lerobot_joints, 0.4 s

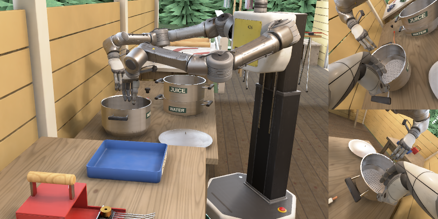R joints 57 52 -47 79 104 -74 -57, 698 -263 195, 0 0 -100, 6 100 0, 32, tips 15 27 134, 25 75 135, 7 75 135, -11 75 131. L joints 69 25 -54 70 93 -70 -44, 712 -19 196, 0 0 -100, 6 100 0, 32, tips 15 -26 134, 25 -75 135, 7 -75 135, -12 -75 131. Torso joints 725. Base. Camera 1194 1426 660, -38 -87 -32, -92 40 2
{"right_j1.pos": 57.5, "right_j2.pos": 52.4, "right_j3.pos": -47.4, "right_j4.pos": 79.0, "right_j5.pos": 104.2, "right_j6.pos": -74.2, "right_j7.pos": -57.0, "right_grip.pos": 31, "right_thumb_x.pos": 14.7, "right_thumb_y.pos": 26.8, "right_thumb_z.pos": 134.2, "right_index_x.pos": 25.0, "right_index_y.pos": 74.7, "right_index_z.pos": 135.4, "right_middle_x.pos": 7.1, "right_middle_y.pos": 74.7, "right_middle_z.pos": 135.2, "right_ring_x.pos": -11.3, "right_ring_y.pos": 75.3, "right_ring_z.pos": 130.8, "left_j1.pos": 68.8, "left_j2.pos": 24.9, "left_j3.pos": -53.8, "left_j4.pos": 70.0, "left_j5.pos": 92.9, "left_j6.pos": -69.9, "left_j7.pos": -44.3, "left_grip.pos": 31, "left_thumb_x.pos": 14.6, "left_thumb_y.pos": -26.4, "left_thumb_z.pos": 134.3, "left_index_x.pos": 25.2, "left_index_y.pos": -74.8, "left_index_z.pos": 135.4, "left_middle_x.pos": 6.9, "left_middle_y.pos": -75.1, "left_middle_z.pos": 135.1, "left_ring_x.pos": -11.7, "left_ring_y.pos": -75.4, "left_ring_z.pos": 130.9, "t1.pos": 724.7, "forward.pos": 0.0, "left.pos": 0.0, "turn_left.pos": 0.0}

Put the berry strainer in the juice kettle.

{"right_j1.pos": 55.5, "right_j2.pos": 50.4, "right_j3.pos": -47.8, "right_j4.pos": 76.8, "right_j5.pos": 102.8, "right_j6.pos": -72.7, "right_j7.pos": -59.4, "right_grip.pos": 30, "right_thumb_x.pos": 14.9, "right_thumb_y.pos": 27.3, "right_thumb_z.pos": 134.5, "right_index_x.pos": 25.0, "right_index_y.pos": 74.6, "right_index_z.pos": 135.5, "right_middle_x.pos": 7.0, "right_middle_y.pos": 75.2, "right_middle_z.pos": 135.3, "right_ring_x.pos": -11.3, "right_ring_y.pos": 75.6, "right_ring_z.pos": 130.9, "left_j1.pos": 66.9, "left_j2.pos": 23.1, "left_j3.pos": -54.4, "left_j4.pos": 67.0, "left_j5.pos": 91.6, "left_j6.pos": -68.3, "left_j7.pos": -47.1, "left_grip.pos": 32, "left_thumb_x.pos": 15.0, "left_thumb_y.pos": -26.3, "left_thumb_z.pos": 134.3, "left_index_x.pos": 25.2, "left_index_y.pos": -74.9, "left_index_z.pos": 135.3, "left_middle_x.pos": 6.9, "left_middle_y.pos": -75.1, "left_middle_z.pos": 135.1, "left_ring_x.pos": -11.7, "left_ring_y.pos": -76.0, "left_ring_z.pos": 131.0, "t1.pos": 724.7, "forward.pos": -0.1, "left.pos": 0.0, "turn_left.pos": 0.0}
